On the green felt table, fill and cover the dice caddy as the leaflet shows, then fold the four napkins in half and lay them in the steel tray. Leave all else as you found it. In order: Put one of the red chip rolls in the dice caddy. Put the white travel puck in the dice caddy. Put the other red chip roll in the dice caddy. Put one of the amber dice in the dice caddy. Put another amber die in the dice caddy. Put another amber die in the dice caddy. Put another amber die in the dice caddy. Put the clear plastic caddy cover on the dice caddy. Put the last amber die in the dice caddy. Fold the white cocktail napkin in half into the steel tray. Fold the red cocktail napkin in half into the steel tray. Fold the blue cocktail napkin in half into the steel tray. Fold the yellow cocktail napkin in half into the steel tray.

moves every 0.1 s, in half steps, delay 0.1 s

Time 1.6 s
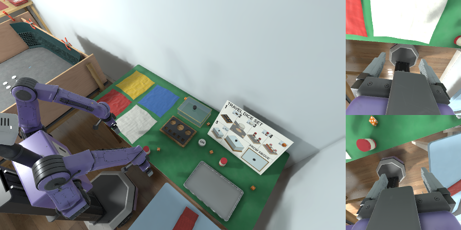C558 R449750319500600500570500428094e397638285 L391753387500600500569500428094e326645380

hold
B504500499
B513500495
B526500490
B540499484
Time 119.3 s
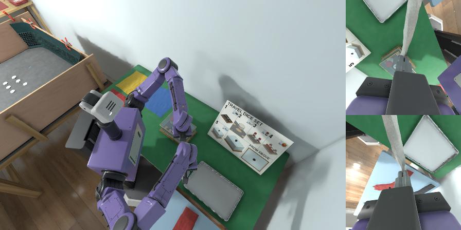C558 R508727305501599485600500509002e460660245 L504728352499600500400499491002e486667433

hold
hold
hold
R500500500
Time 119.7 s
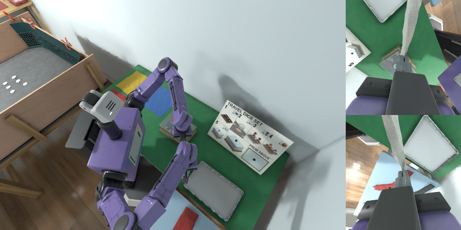C558 R508727305501599485600500509002e461660245 L504728352499600500400499491002e486667434

hold
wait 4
R511504497500496500500 L506502497500496500500
R526508494501492498500 L513504494501492498500
R547512490500486496500 L524508486502486497500
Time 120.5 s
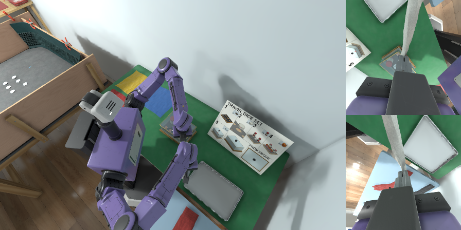C558 R509727305501599485600500510002e461660245 L504728352499600500401499490002e486667433

R563514486500482496500 L533514482503482495500
R576518484501476494500 L541518477501478494500
R585518484501474494500e536540497 L543520476501474494500
R588520483501474494500 L547518474501474494500
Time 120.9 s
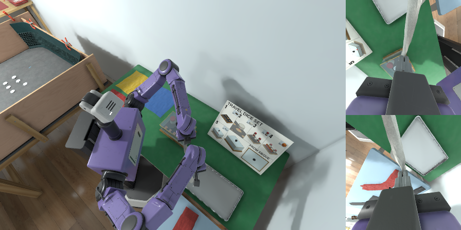C558 R520730303505599486598498522002e465664245 L510730348502600501402502478002e488666429

R588520483501474494500 L547520474501472494500e516502461
R587520485502474492500 L548520472502474492500e517504459
R586520487502474492500 L546522471502474492500e516504456
R583522488502474492500 L544522472502474492500e515504453
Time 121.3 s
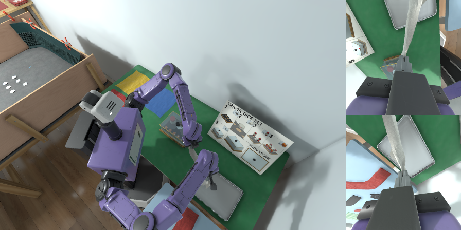C558 R536734300511599489593494537002e472672246 L519734343506600503408506462002e490666422

R580524488502474492500 L541524473503476495500
R575526490502476492500 L541526473503478495500
R571526492502478492500 L538528473503478495500
R568528490503480495500 L538528473501478494500
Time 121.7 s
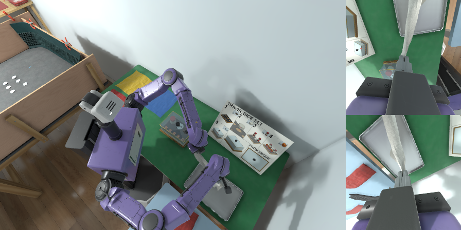C558 R551738298516598493585490551002e477679248 L527738338508599506414510449002e493667413

R567530492503480495500 L537528475503478495500
R567530492503478495500e527544518 L538528473503480495500
R567530495503478495500e527546522 L538530473503480495500
R566528494503478495500 L539530472503480495500
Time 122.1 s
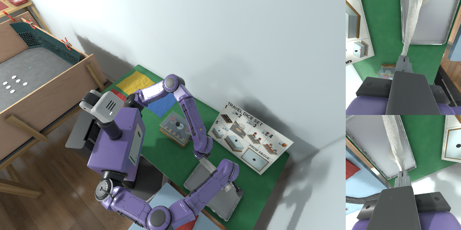C558 R563744297519598497578487562002e482685251 L534743333510599509422513439002e495669404

R565528495503480495500 L539530472503478495500
R562526496504480493500 L538528473502480497500e512530451
R558526496503482495500 L534524476502482497500e509530457
R546520496503486495500 L527520481502486497500e506526465
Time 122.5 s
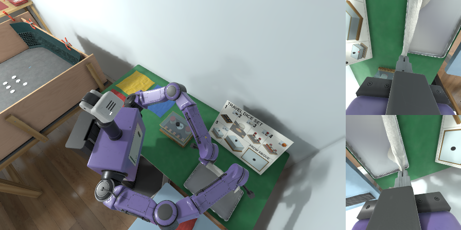C558 R574749296521598502569484571002e487693257 L541749328511599512431516429002e497673395

R532514497500490496500 L520514486502490497500
R517506498 L509508492501494498500
hold
hold
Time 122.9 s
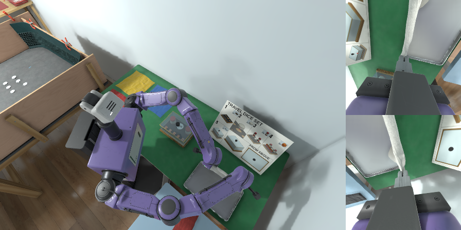C558 R580751295523597504564482575002e489697262 L544751326512598514436518426002e498677389

R500498500500500500500
hold
hold
hold
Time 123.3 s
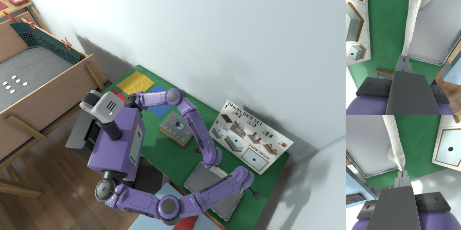C558 R580751295523597504564482575002e489697262 L544751326512598514436518425002e498677389

hold
hold
Le514522512
Le525544526
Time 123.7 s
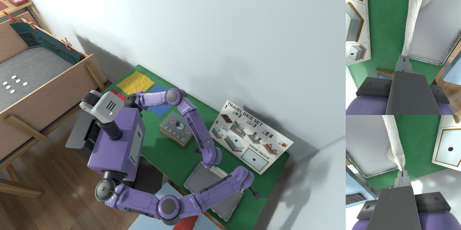C558 R580751295523597504564482575002e489697262 L544751326512598513436518425002e498677389

Le532562529
Le528566523
Le524570518
Le521574516
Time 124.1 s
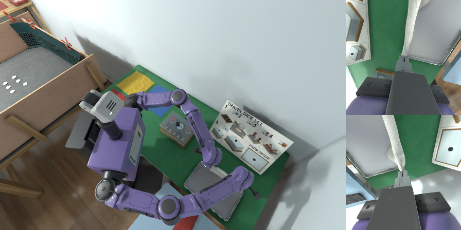C558 R580751296523597504564482575002e489697262 L544751326512598513436518425002e502686394

R502500501 Le517570507
R506500506504500498500 L505502507504500498500
R513502514509500496500 L510502515507500495500e503522502
R521500524516500493500 L520502525513500489500
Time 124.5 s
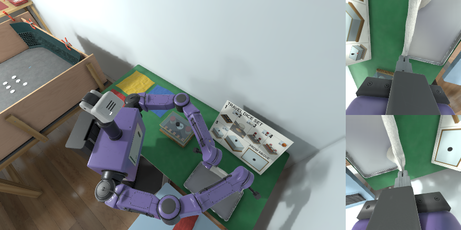C558 R580751296523597505564481575002e489697262 L545751327513598514436519425002e505698396

R526504531520498489500 L526502531517500487500
R528508532521498487500 L527508534520500486500
R524514527519498488500 L523512529517500487500
R514520515514500492500 L512522516512500491500
